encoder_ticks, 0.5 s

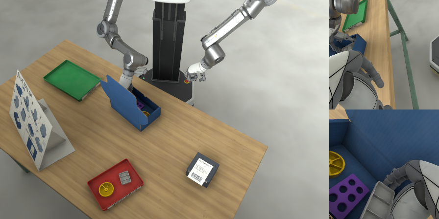R joints 23 24 -42 95 -2 -83 72, 630 -199 851, 0 0 -100, 91 -41 0, 91, tips 10 -2 134, 26 105 135, 7 106 135, -11 47 60. L joints 94 53 -123 112 114 -21 -45, 542 183 949, 2 18 -98, 10 98 18, 21, tips 15 -25 122, 17 -77 123, 7 -47 80, -11 -44 71. Torso joints 853. Base. Camera 1565 36 2052, -59 -1 -81, -7 100 4
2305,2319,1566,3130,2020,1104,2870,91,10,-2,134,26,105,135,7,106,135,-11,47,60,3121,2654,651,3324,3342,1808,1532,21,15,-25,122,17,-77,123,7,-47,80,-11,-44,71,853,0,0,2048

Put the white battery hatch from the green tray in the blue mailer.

2298,2315,1547,3079,2005,1159,2895,77,9,12,135,25,99,136,7,98,135,-11,47,60,3122,2654,651,3324,3342,1808,1532,21,16,-24,122,17,-77,123,7,-47,79,-11,-44,71,852,0,0,2048
